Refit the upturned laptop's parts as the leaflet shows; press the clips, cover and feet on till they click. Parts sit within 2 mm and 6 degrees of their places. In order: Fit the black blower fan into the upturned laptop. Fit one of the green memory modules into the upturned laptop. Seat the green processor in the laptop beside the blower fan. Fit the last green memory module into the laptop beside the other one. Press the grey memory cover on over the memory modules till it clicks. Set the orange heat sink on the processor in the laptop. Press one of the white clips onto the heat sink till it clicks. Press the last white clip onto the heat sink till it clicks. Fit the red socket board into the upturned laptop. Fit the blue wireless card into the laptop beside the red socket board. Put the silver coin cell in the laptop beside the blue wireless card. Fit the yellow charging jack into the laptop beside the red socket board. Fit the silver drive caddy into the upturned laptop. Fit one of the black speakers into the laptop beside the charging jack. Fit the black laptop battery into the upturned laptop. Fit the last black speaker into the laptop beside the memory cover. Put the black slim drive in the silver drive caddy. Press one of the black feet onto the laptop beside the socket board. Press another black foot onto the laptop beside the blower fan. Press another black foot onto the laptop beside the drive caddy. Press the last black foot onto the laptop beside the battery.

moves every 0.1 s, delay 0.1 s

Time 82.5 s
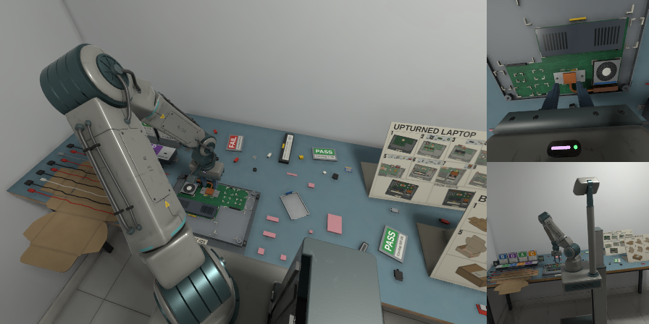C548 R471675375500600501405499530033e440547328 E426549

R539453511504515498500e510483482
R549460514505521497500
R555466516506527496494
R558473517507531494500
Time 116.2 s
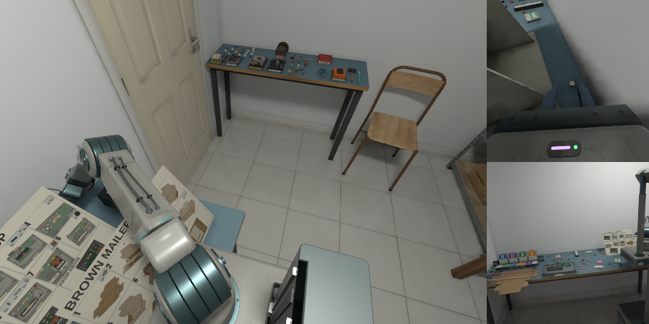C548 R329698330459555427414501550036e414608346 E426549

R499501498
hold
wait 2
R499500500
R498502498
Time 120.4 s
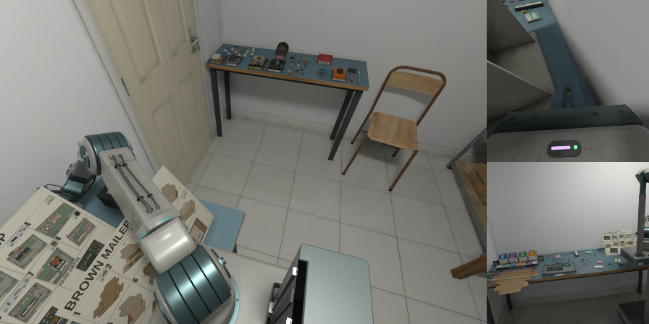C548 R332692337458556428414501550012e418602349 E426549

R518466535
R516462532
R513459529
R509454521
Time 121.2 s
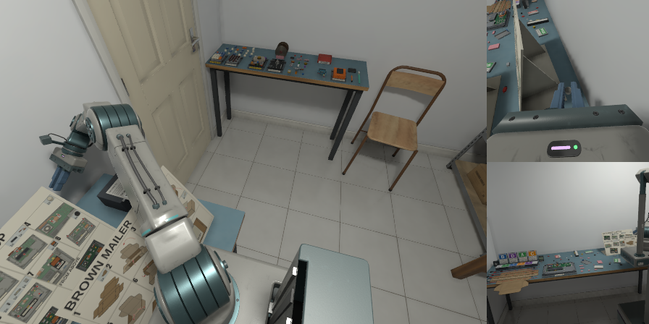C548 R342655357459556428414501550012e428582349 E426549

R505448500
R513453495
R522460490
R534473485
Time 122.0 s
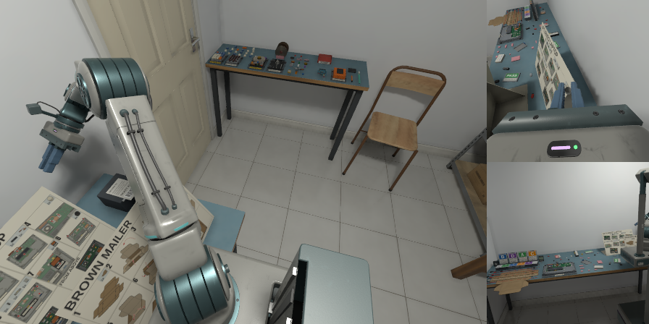C548 R364628349458556428414500551012e449552339 E426549

R521502491
R510501496
R503500499500500500500
hold
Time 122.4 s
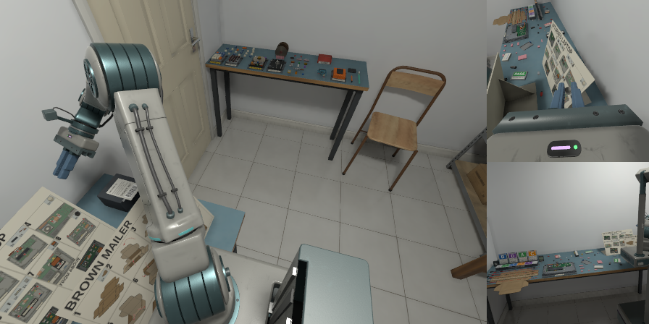C548 R372628345458556428414501550012e452549338 E426549

hold
B499500503
B494500511
B487500524
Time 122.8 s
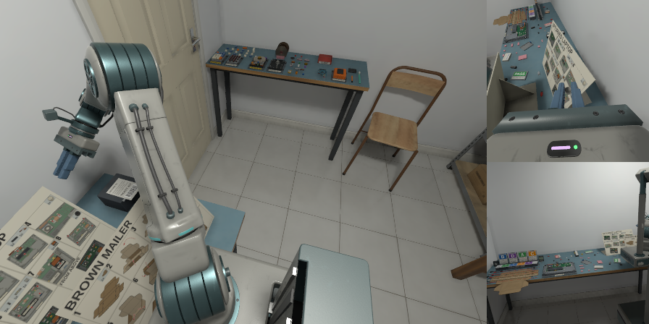C548 R372629345458555428414501551012e453549337 E426549

R501499498 B481499537
B476499548
B471498556
R500500500 B466498563
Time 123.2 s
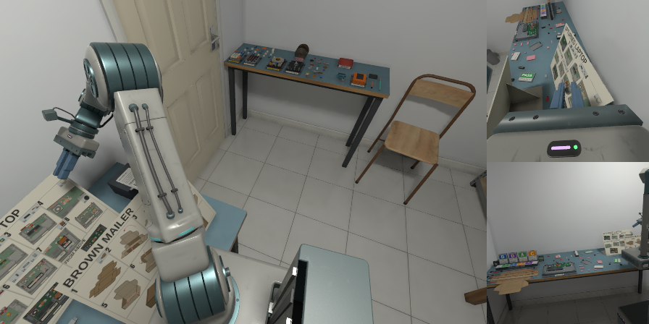C548 R372629345458555428414501551012e453549337 E426549

B462498569
R500500499 B460497573
B460497577
B460497577
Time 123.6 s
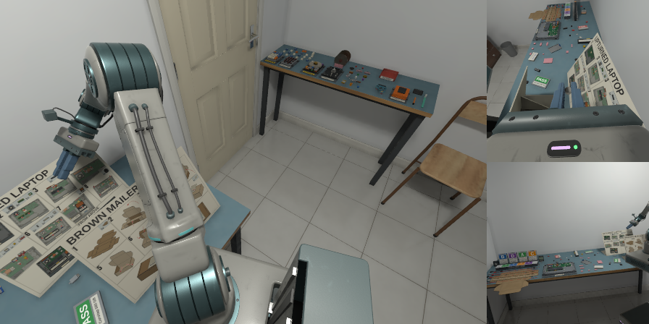C548 R372629345458555428414501550012e452549339 E426549

B461497573
B462497570
B465498564
B469498556
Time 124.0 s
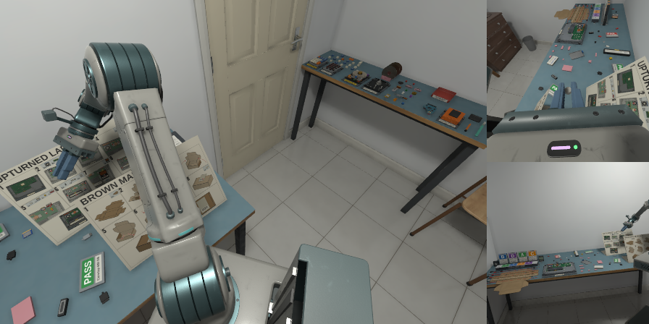C548 R372628345458556428414501550012e452549338 E426549

R500500501 B475499548
R500500501 B480499538
B486499527
B492499515
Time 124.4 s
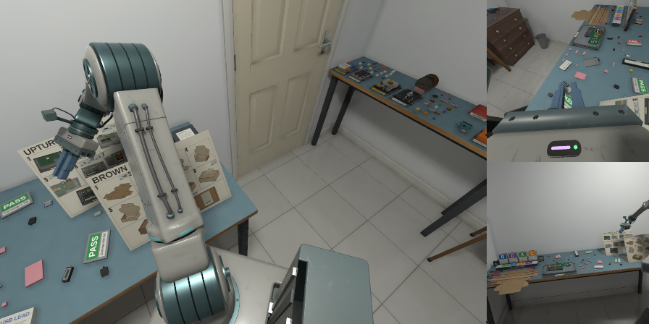C548 R372628345458555428414501551012e452549337 E426549

R500500502 B499499507
B507499509
B516500521
R499501499 B524500536
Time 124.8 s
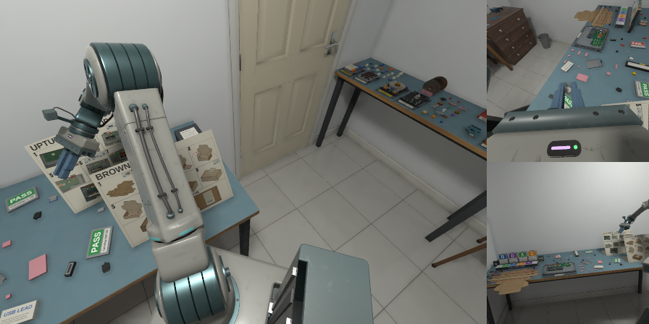C548 R372628345458555428414500551012e454549338 E426549

R498501498 B532501549
B539502558
R498500499 B545503566
B549503571
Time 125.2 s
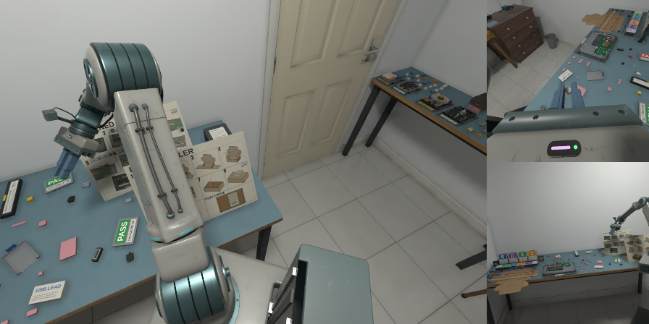C548 R372628345458555428414501551012e452549337 E426549

B553504576
B556505580
B558505582
B559505580
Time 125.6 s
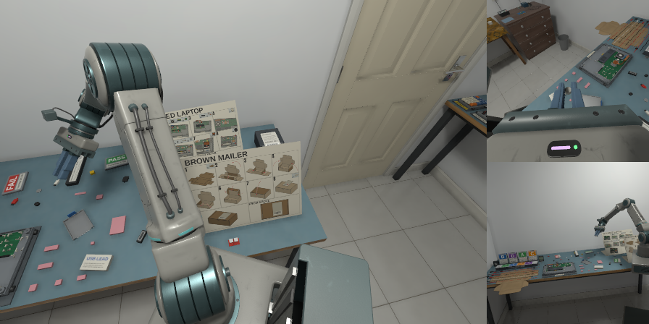C548 R372629345458555428414501550012e452549337 E426549

R500500499 B558505578
B555505575
B551505569
B547504562
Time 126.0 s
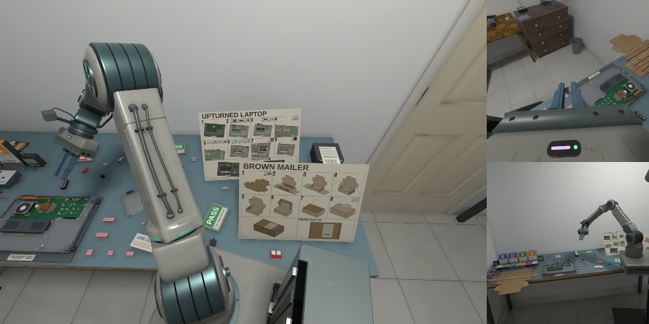C548 R372629345458555428414501550012e452549337 E426549

B542503553
B535503543
R502499501 B527502534
B519502523
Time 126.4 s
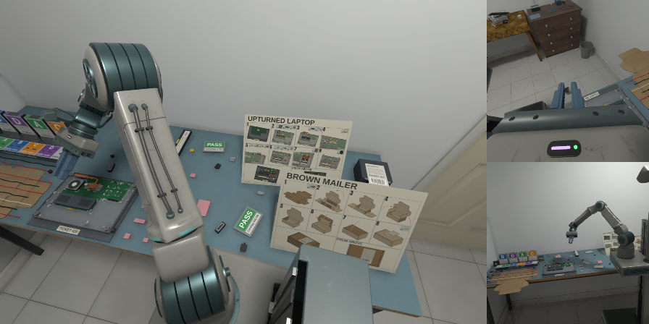C548 R372629345458556428414501550012e453549337 E426549

B511502512
R502500501
hold
hold
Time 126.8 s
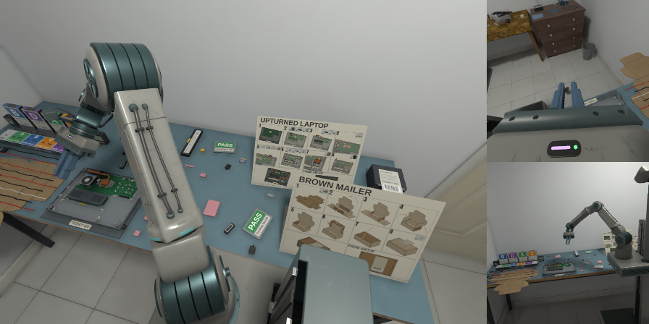C548 R372629345458555428414501551012e452549338 E426549

hold
hold
hold
hold
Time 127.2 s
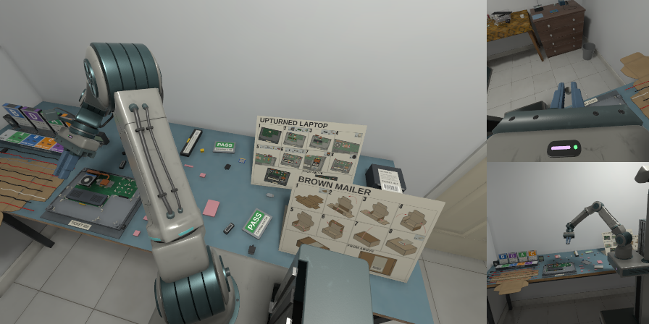C548 R372629345458555428414501551012e452549338 E426549

hold
hold
hold
R498505507500503500500 B500500500
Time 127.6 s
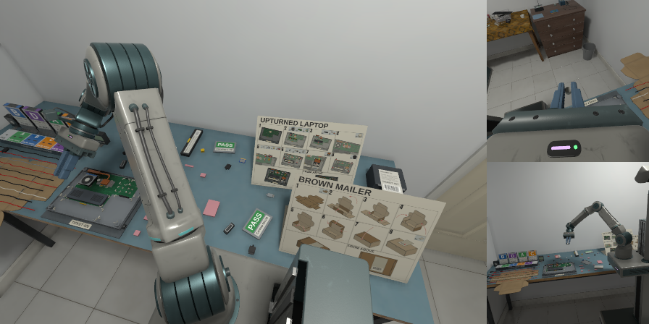C548 R372629345458555428414501551012e452549338 E426549

R495511517500507500500
R491522529500514500500
R488532537500520500500
R487539540500525500500
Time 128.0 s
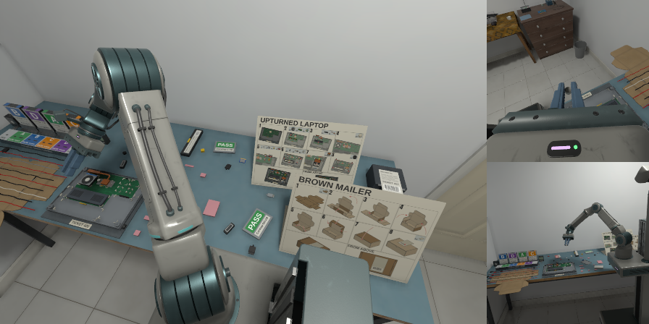C548 R368640359443555440428501569012e452554343 E426549

R488544540500527500500
R489547538501528500500
R490548536501528500500
R491550533500527500500
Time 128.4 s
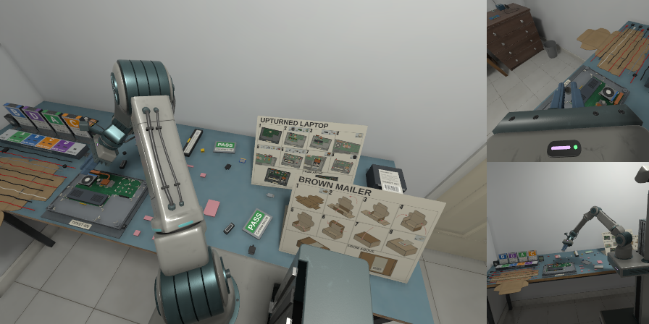C548 R363657373425556464457501590012e453563350 E426549

R492552530500526500500
R494554526501523500500
R495553521501518500500
R497547514500511500500
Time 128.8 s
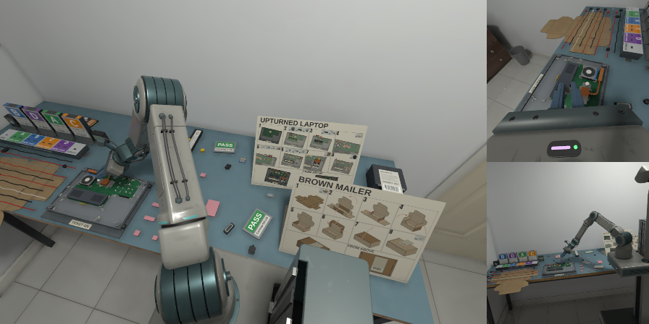C548 R360683385417556491490502600012e455579360 E426549

R497539508500505500500
R499528504
R499518502
R500508500
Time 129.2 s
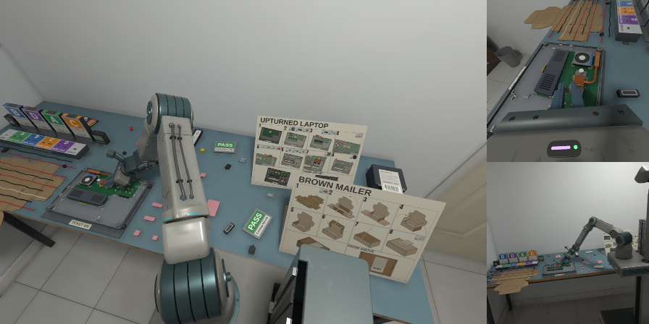C548 R360693387417556493493502600012e455590365 E426549

hold
hold
R500500500
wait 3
R497501504
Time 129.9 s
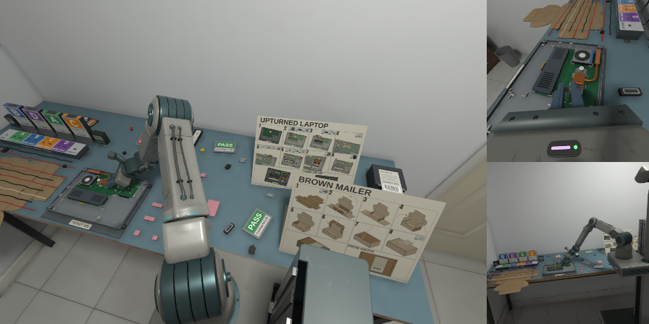C548 R360694387417556493493501600012e455591365 E426549

R494503509
R493505510
R494505508
R496502505
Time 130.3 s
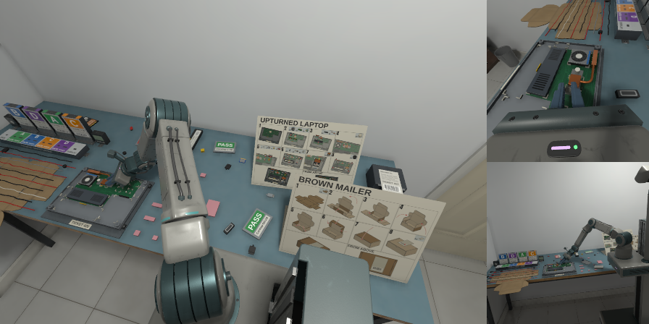C548 R358696390417556493493502600012e452594365 E426549

hold
hold
hold
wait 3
R500503500500501501500
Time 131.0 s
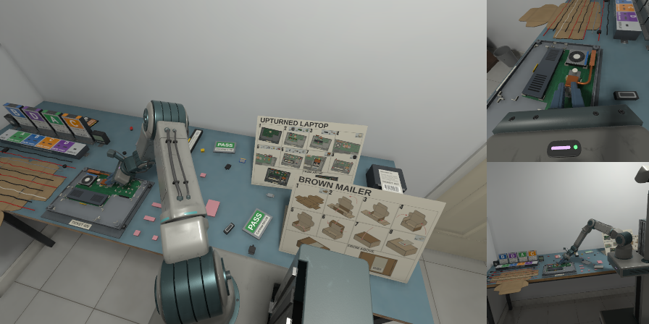C548 R357696391417556493493501600012e451594365 E426549

R500505500
R500507500
R500506500
R499505500
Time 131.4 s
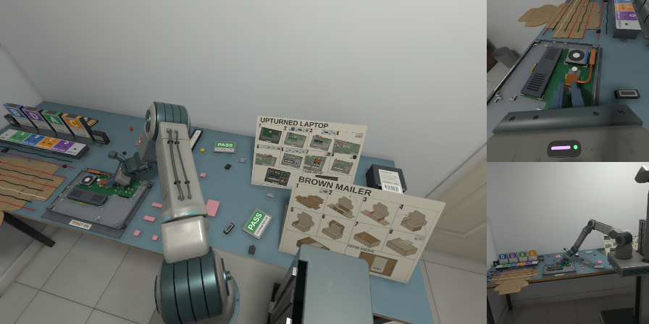C548 R357698391417555494494501600012e452597365 E426549

hold
hold
R499503500
R499504500
R499505500
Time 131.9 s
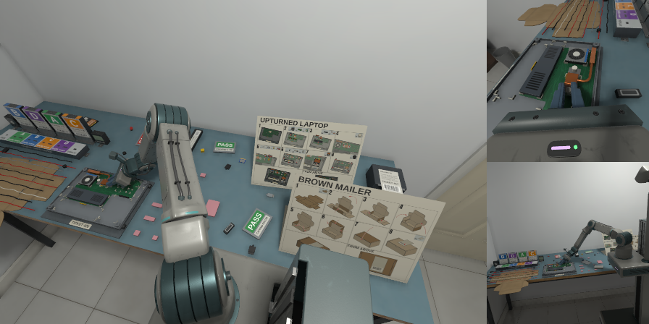C548 R357698391416555494494501600012e452597366 E426549

R498506500
hold
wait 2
R499508500
R499509499
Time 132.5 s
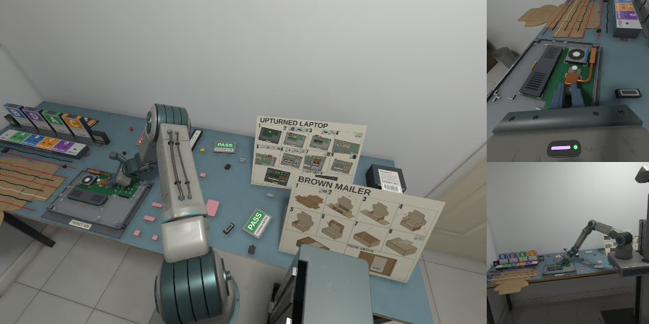C548 R356698391416554494494501600012e452597366 E426549

R500511499
hold
R500512499
hold
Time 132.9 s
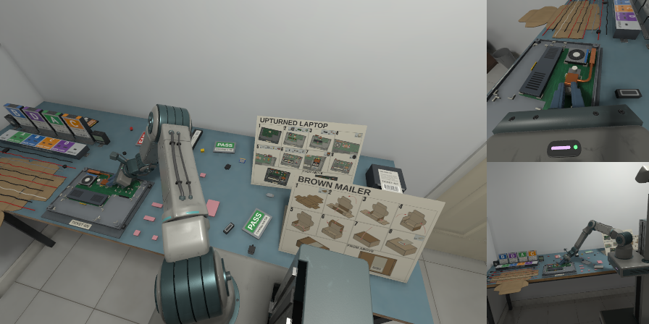C548 R356698391415553494494501600012e452598367 E426549

hold
R500513499
R500515499
hold
hold
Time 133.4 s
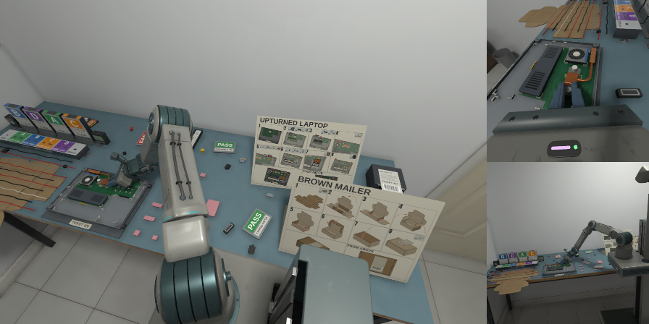C548 R356699391415553494494501600012e452599367 E426549

hold
R500508500
R500504500
R500502500
R500500500
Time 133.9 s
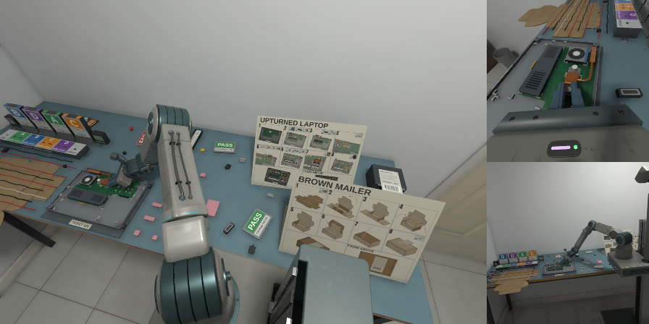C548 R357699391416554494494501600012e452597366 E426549

R500499500
R500498500
hold
R500497500
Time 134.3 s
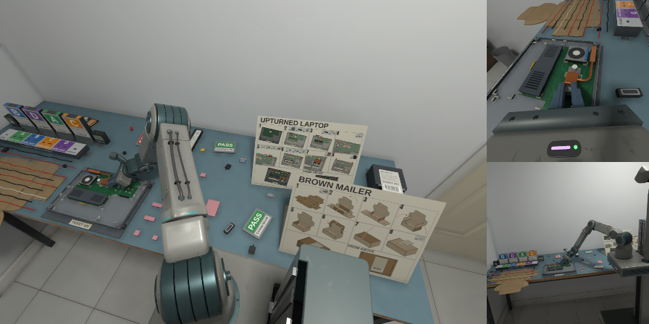C548 R357699391417555494494501600012e452597365 E426549

hold
hold
R500499500
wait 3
R500500500
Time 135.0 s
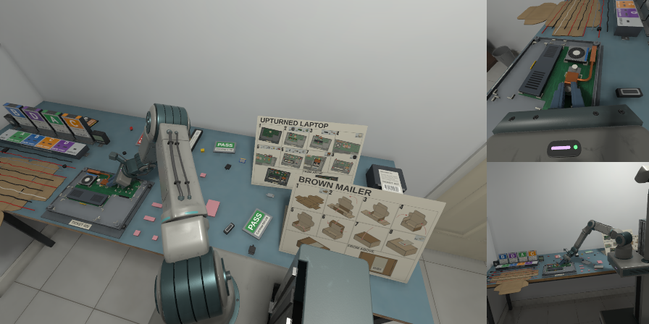C548 R357699391417555494494501600012e452597365 E426549

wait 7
R500500500500500500510
R500500500500500500506
hold
hold
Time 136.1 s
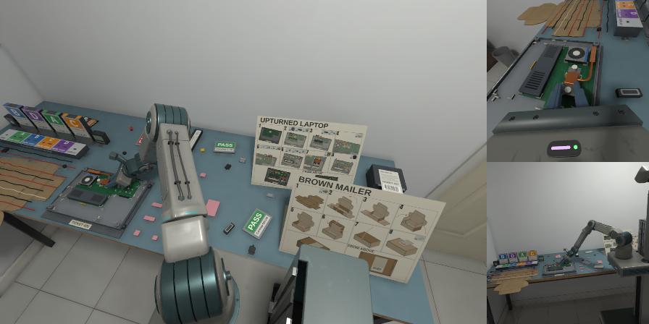C548 R357699391417555494494501600018e452597366 E426549

hold
hold
R500489500
R501476500
R505460501
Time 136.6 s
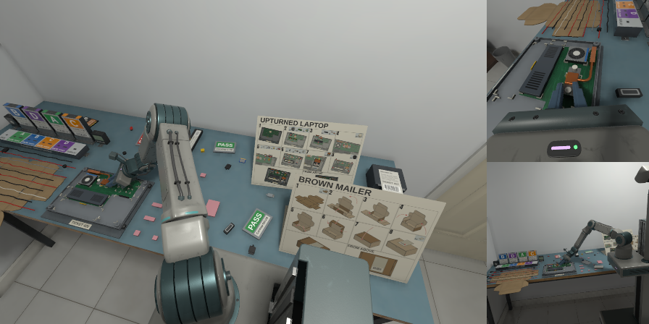C548 R357696391417555494494501600018e453593364 E426549

R511450502500499499500
R520444504500498498500
R528445505500497498500
R538451507500496497500
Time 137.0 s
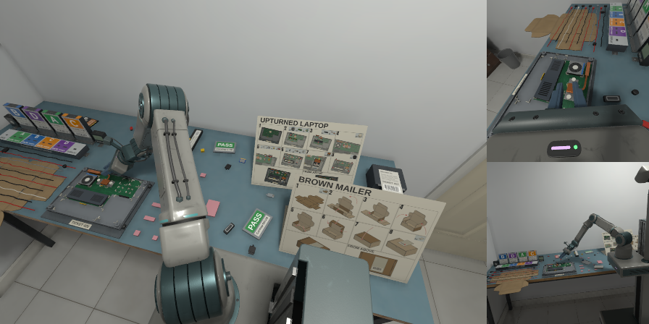C548 R365671393418557492491501600018e457572357 E426549

R546457508500495496500
R552464506501494495500
R552472505501494495500
R534485503500496496500e501485488
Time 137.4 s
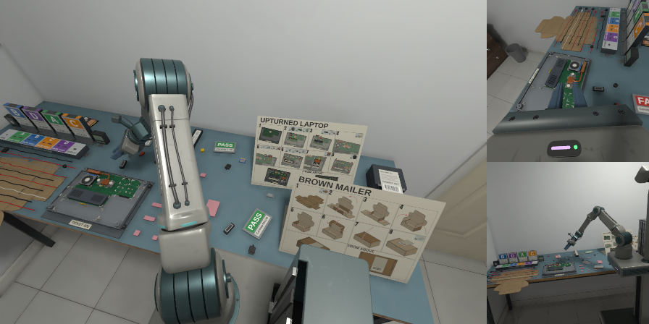C548 R384657395422561488485500599018e464557349 E426549

Re483494491
R499501500500499500500e474498492
Re473500492
R500500500e473500491
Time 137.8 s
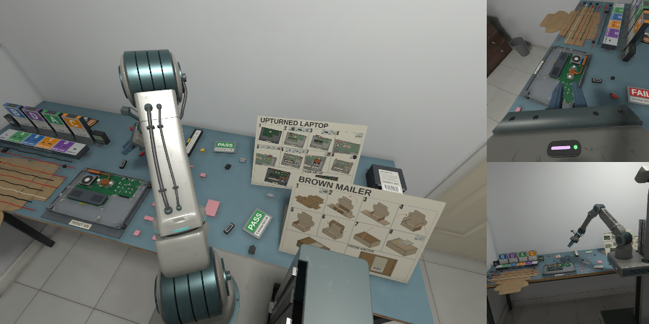C548 R390654396424563486482501598018e456555345 E426549

Re473502491
Re473503491
Re474504491
Re473506491
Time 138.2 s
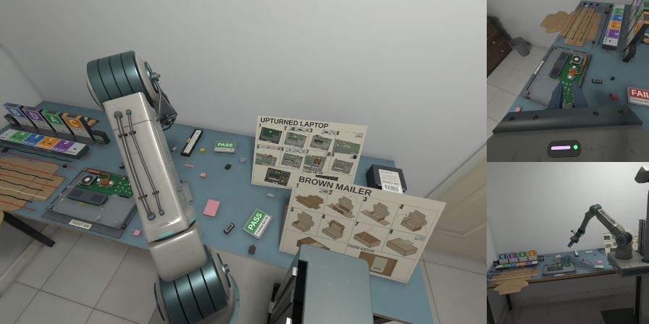C548 R389654396424563486482501598018e444556341 E426549

R500500499e473507491
R514497499500497498528e484504494
R540493500501494495500e502497499
R560492501502491493500e515493503
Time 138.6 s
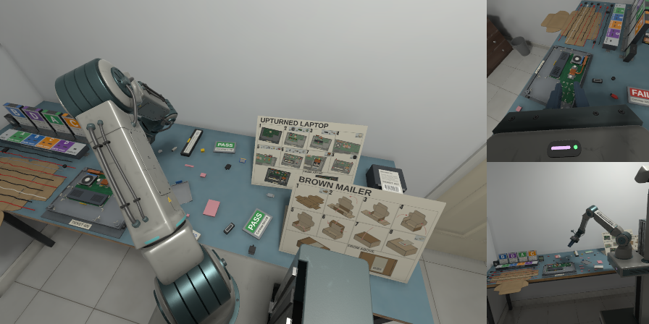C548 R394653396426565484479501598046e438557338 E426549

R567496498502490492500e518494505
R567501494502489492500e517496505
R566502491503488491500
R567502489504487490500
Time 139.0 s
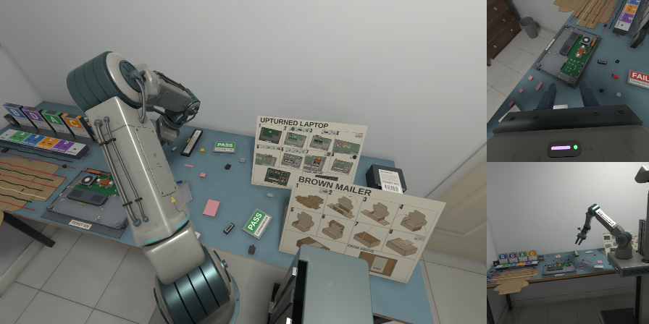C548 R422652394436573476465500594046e445555340 E426549

R567502486504486490500
R565502483504486491500
R565502481505486491500
R565502478506486491500
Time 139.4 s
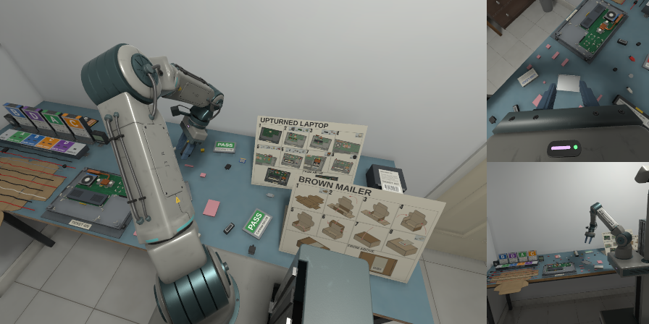C548 R450652388452583470447500585046e452551339 E426549

R563502475506486491500e510488492
R562502473507486491500
R560502471507486491500
R559502469507487492500
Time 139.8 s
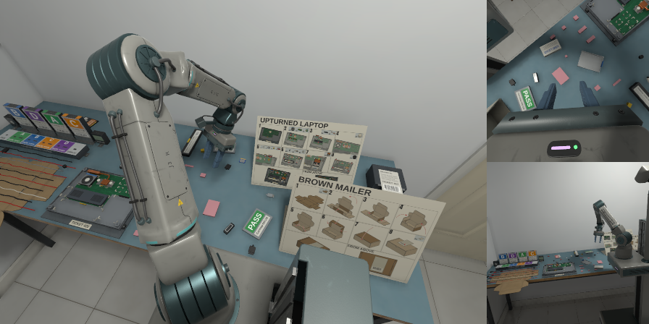C548 R478653377469591471431499573046e458546335 E426549

R558502467507487493500
R556501465508487493500
R554501463508488494500
R552501460507488495500
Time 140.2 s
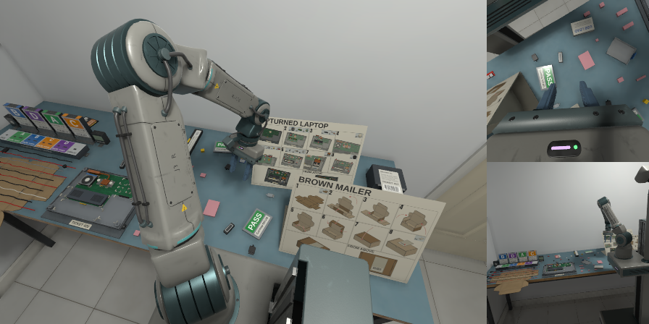C548 R502654363483596478419499558046e466538328 E426549

R551501459507489495500
R550502458507490495500
R548504457506490496500e524491485
R545508456506491496500e526495489
